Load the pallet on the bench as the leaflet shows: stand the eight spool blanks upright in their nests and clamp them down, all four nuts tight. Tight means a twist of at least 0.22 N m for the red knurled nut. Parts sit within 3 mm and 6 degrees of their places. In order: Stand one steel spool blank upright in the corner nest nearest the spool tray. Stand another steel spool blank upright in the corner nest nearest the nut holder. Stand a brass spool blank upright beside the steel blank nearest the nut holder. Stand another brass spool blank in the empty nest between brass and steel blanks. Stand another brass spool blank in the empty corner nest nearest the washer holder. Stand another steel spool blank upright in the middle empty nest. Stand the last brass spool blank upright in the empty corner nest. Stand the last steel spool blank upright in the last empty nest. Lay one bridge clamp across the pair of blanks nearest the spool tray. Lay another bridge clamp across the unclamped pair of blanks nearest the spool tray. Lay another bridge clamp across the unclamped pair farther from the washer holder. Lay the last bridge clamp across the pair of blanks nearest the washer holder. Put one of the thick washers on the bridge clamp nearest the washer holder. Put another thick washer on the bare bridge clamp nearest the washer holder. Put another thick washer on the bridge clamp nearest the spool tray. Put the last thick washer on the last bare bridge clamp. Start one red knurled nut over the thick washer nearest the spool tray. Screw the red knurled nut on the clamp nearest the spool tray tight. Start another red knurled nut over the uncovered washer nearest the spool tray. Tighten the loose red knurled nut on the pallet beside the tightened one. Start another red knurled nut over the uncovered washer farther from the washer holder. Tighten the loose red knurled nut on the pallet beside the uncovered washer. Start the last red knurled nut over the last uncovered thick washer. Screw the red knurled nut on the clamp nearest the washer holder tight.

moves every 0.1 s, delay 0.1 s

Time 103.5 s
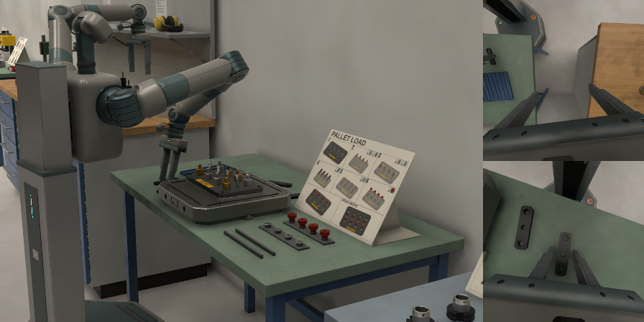C514 R424677874480597484437500578048e490561841 L384583994500600500437500578128e307522957

R500499499500500500461
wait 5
R501499498
hold
hold
hold
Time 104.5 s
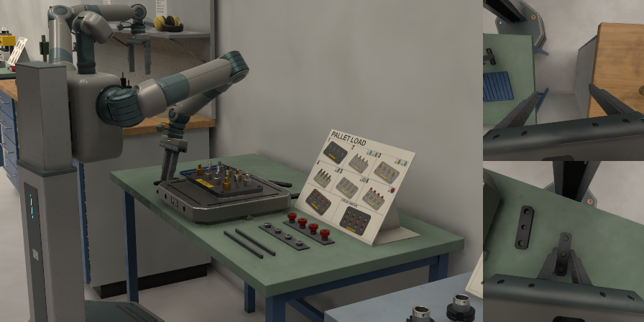C514 R424677874480597484437500578030e490562841 L384583994500600500437500578128e307522957

hold
R501487498
R503474495500501500500
R511460487501502500500e508472471
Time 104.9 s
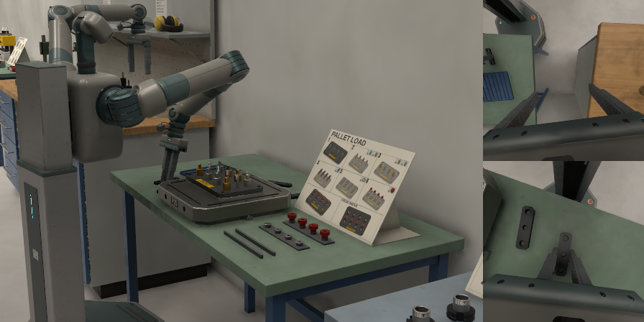C514 R424676874480597484437500578030e490561840 L384583994500600500437500578128e307522957

R519454477500503500500e513467457
R529452468500504500500e518467442
R535454461500504500500e521472432
R539458457500505500500e521477425
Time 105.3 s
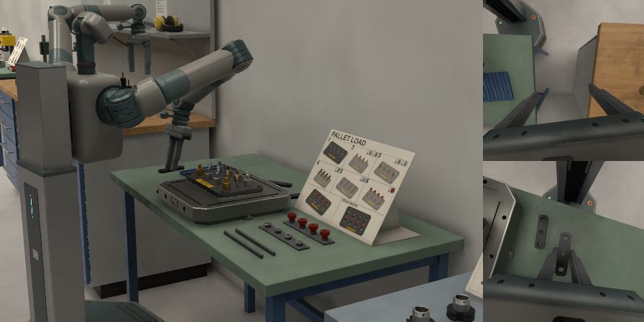C514 R431662867479597485440500580030e493551828 L384583994500600500437500578128e307522957

R540461455499505500500e519481422
R542464454499505500500e515486420
R542466453499504500500e511490418
R543468452499504500500e508495416
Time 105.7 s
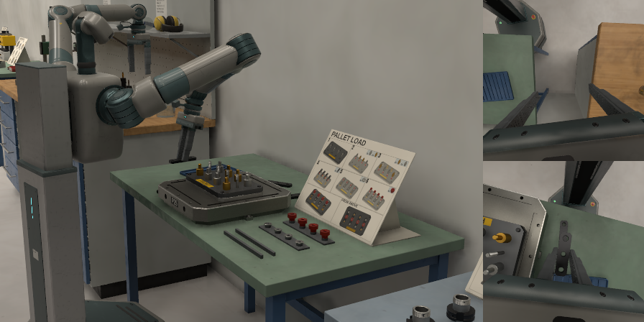C514 R444649853478597486445499583030e499544803 L384583994500600500437500578128e307522957

R544470451499504500500
R545473450499505500500e506517413
R546478450499504500500
R544490452500504500500
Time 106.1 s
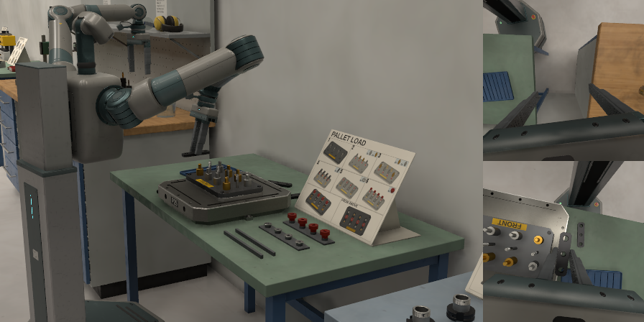C514 R458640837478597487449499586030e501544775 L384583994500600500437500578128e307523957

R539502457499504500500
R527508470e502531460
R515507483e503523480
R506504493
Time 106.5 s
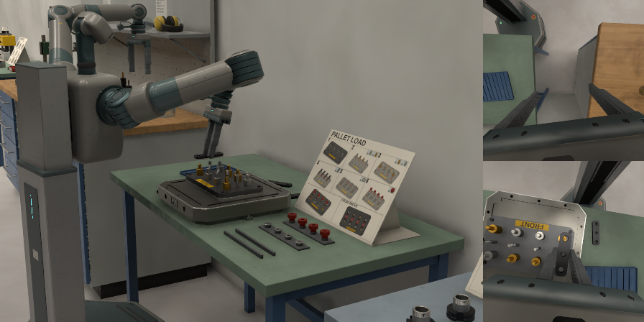C514 R469640824476596488452499588030e500554752 L384583994500600500437500578128e307523957

R502501498500500499500
hold
hold
hold
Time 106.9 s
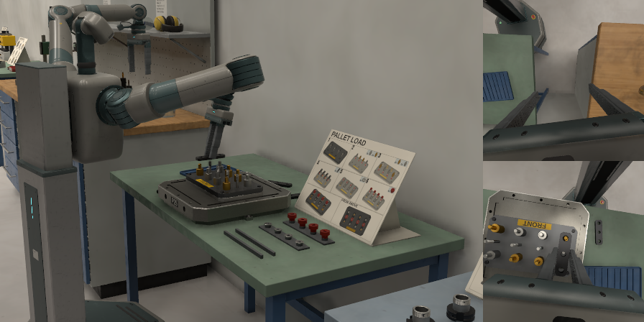C514 R470641824477597488452500588030e501557750 L384583994500600500437500578128e307523957

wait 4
R499499500
hold
hold
R498500499
R497501499500501500500
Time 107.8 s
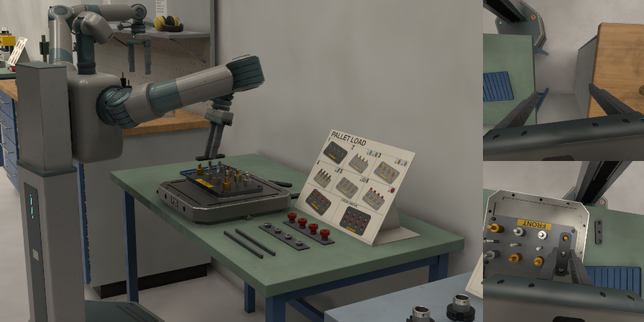C514 R470641824477597488452500588030e501557750 L384583994500600500437500578128e307523957

R497503499
R498505499
R499508499
R499510499
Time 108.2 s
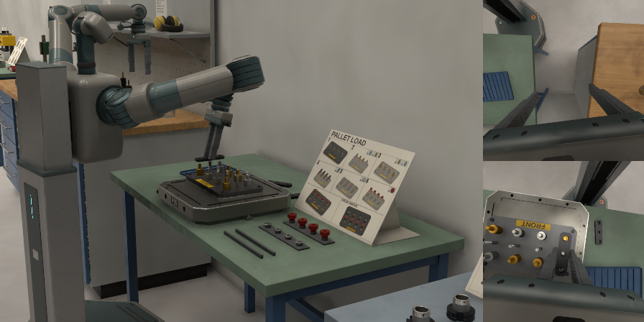C514 R469642824477597488453500588030e501557751 L384583994500600500437500578128e307523957

R499511499
R499511499
R499512500
R500511500
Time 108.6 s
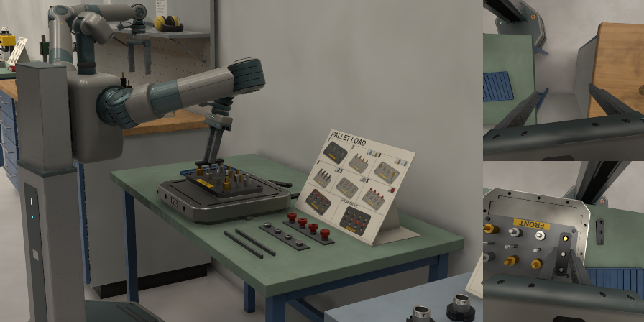C514 R469646824477597488453500588030e502559751 L384583994500600500437500578128e307523957

R499508499
hold
hold
hold
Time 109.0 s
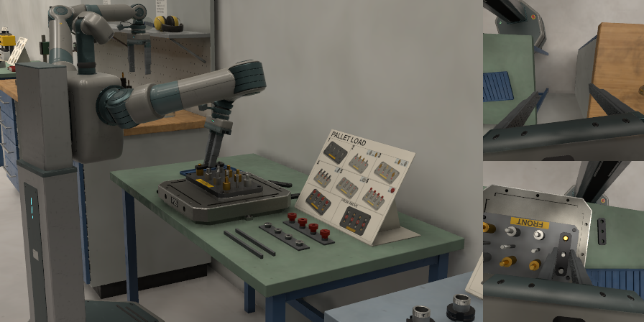C514 R469649824477597488453500588030e503561752 L384583994500600500437500578128e307523957

R500501499500500500510
hold
hold
R499499500
hold
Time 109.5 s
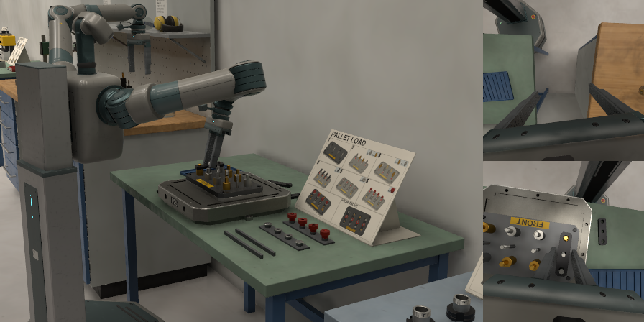C514 R469649824477597488453500588040e503561752 L384583994500600500437500578128e307523957

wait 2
R497487500500499500500
R492476503499498501500e498485505
R477472511498497503500e499478522
R460477519497496505505e502476541
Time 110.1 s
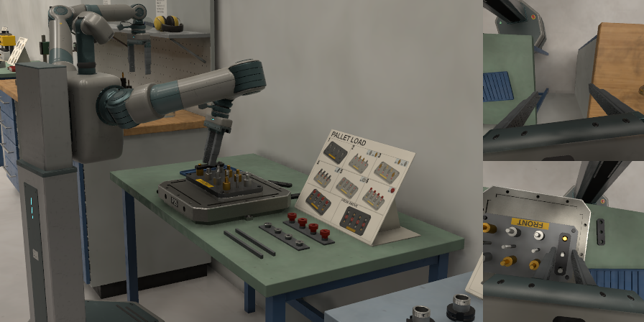C514 R468646824477597488452500588040e502560752 L384583994500600500437500578128e307523957

R446488526496495506500e505480560
R439501529496494507504e505487573
R437514529496494507500e505497579
R438524528496494507500e504506582
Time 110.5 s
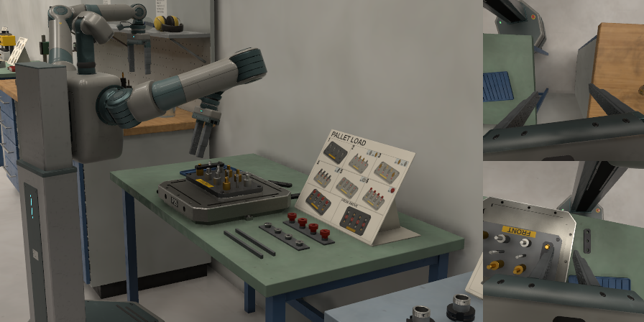C514 R454641832473595483448501585048e504552768 L384583994500600500437500578128e307522957

R443535526496495507500e503519582
R450544523496495508500e502530576
R462555517496495507500e502542566
R474559511497495507500e502548551
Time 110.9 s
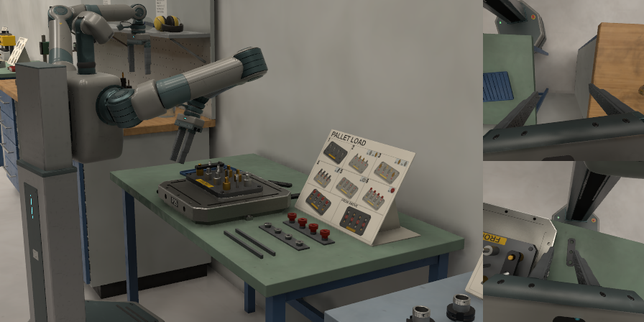C514 R436651841467591476442501582048e505556795 L384583994500600500437500578128e307522957

R485547505
R493529502
hold
hold
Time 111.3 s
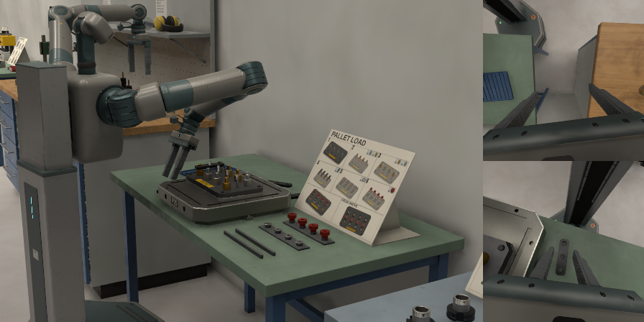C514 R430666845463588471439500579048e506568808 L384583994500600500437500578128e307523957

hold
R500500499500500500500
R500500499
hold
hold
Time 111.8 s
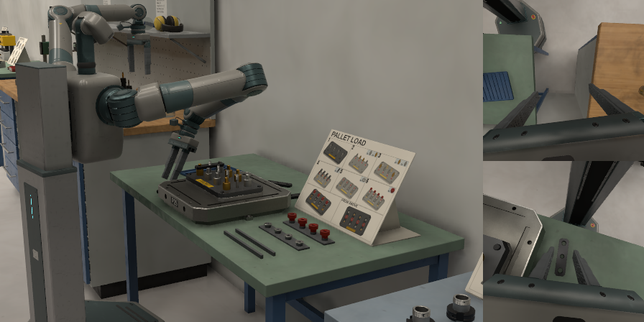C514 R430668845463588471439500579048e506569809 L384583994500600500437500578128e307523957

hold
hold
R500500498
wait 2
R500506498
R500513498
R500517498
R500518499
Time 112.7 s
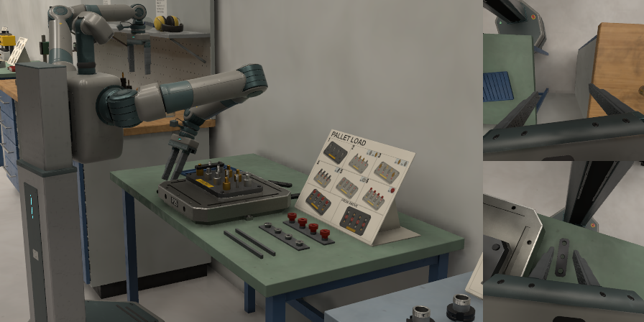C514 R430669844463588471439500579048e506570809 L384583994500600500437500578128e307523957

R500516499
R500515499
R500510498
hold
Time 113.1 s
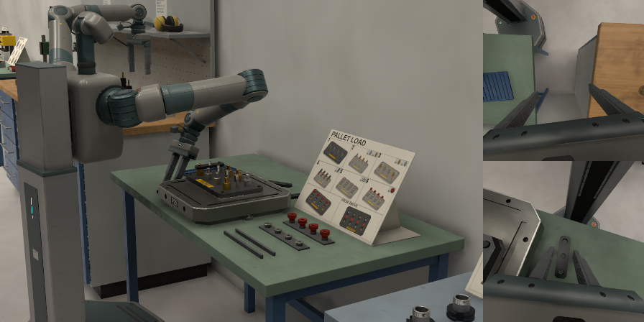C514 R430675844463588471439500579048e507574810 L384583994500600500437500578128e307523957

R500502499
hold
R500500499500500500460
R500500499500500500460
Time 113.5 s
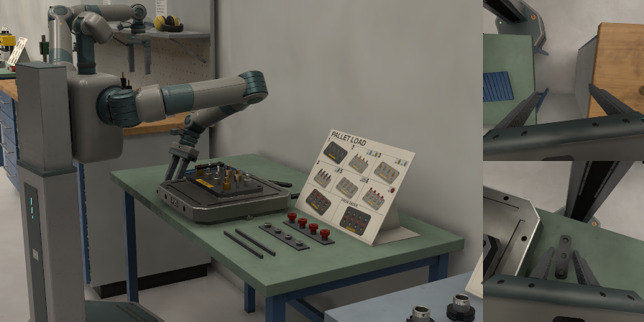C514 R430677844463588471439500579048e507576811 L384583994500600500437500578128e307523957

R500499499500500500460
R500499499500500500490
R500499499500500500490
R500499499500500500490
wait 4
R500487498e499489498
R501473498500501500500
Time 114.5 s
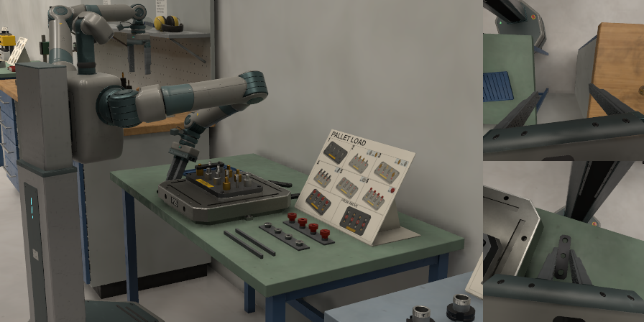C514 R430677844463588471439500579030e507576811 L384583994500600500437500578128e307523957

R506457494500502500500
R511447490500503500500
R520443483500504500500e502464451
R528443477500504500500e502467439
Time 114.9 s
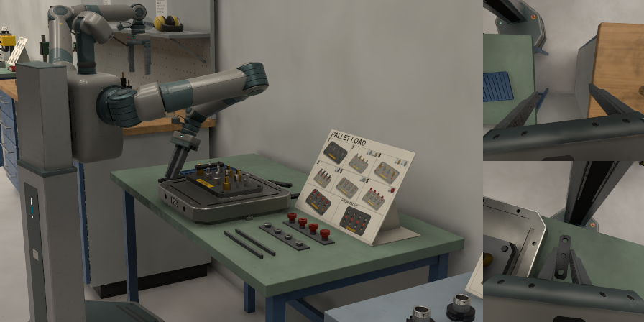C514 R432663843462588472441500581030e507568805 L384583994500600500437500578128e307522957

R535448472500504500500e500472432
R540452468500504500500e498480427
R544458465499504500500e497489425
R547463463499504500500e494495427
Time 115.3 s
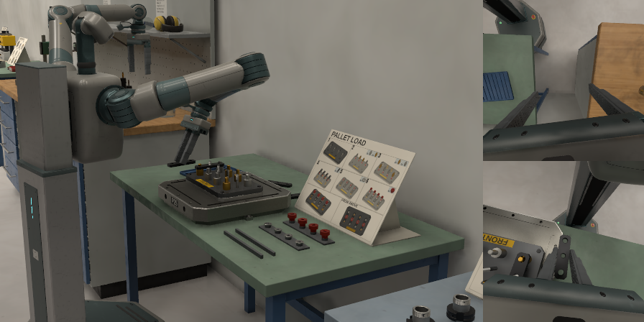C514 R443647834461589475445500583030e506558784 L384583994500600500437500578128e307523957

R549469461499504500500e492501428
R551474460499503500500e490505432
R553479458499503500500e489512435
R554486458499503500500e488515441
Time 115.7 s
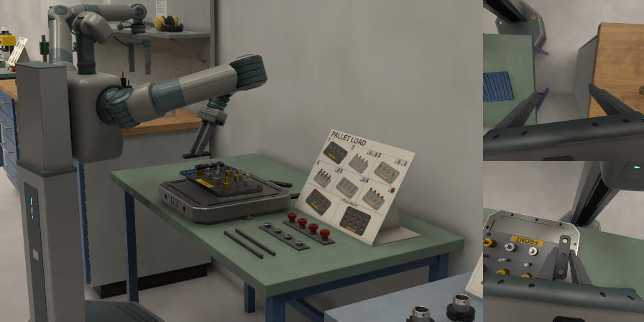C514 R459637822460588476449499586030e504557759 L384583994500600500437500578128e307523957

R550501461499504500500e490521451
R543514466e492520462
R529517476499502500500
R516513487
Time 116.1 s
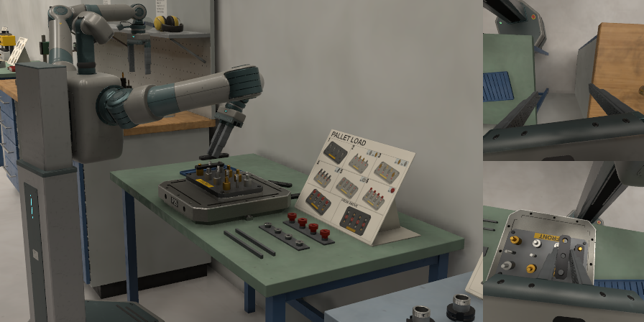C514 R474637810458588478452499588030e500563742 L384583994500600500437500578128e307523957

hold
hold
R500500499500500499500
hold
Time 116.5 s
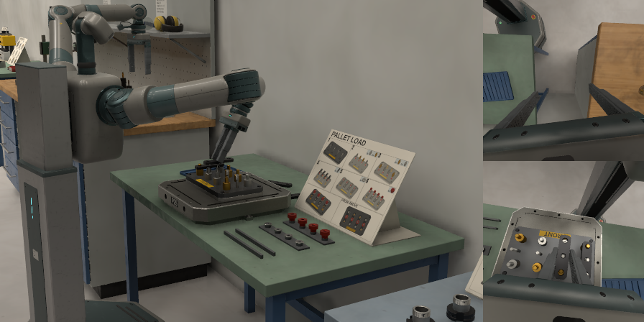C514 R477640807458588478452500588030e499566739 L384583994500600500437500578128e307523957

hold
hold
R499502500
R499505501
R499509500
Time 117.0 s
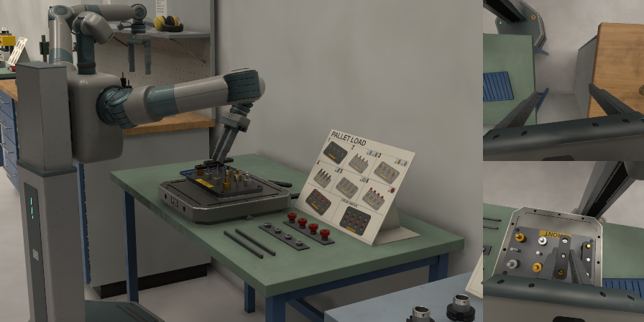C514 R477640807459588478452500588030e499566739 L384583994500600500437500578128e307523957

R499511500
R499512499
R499512499
R499512500
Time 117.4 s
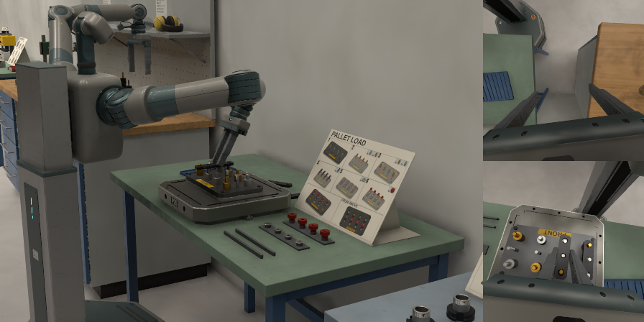C514 R477644808459588478452500588030e500567739 L384583994500600500437500578128e307523957

R499512500
R499508499
R499504499
hold
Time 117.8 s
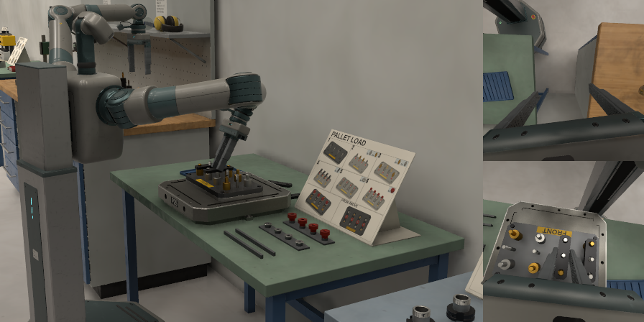C514 R477648808459588478452500588030e500569740 L384583994500600500437500578128e307523957

hold
R499501499500501500510
hold
hold
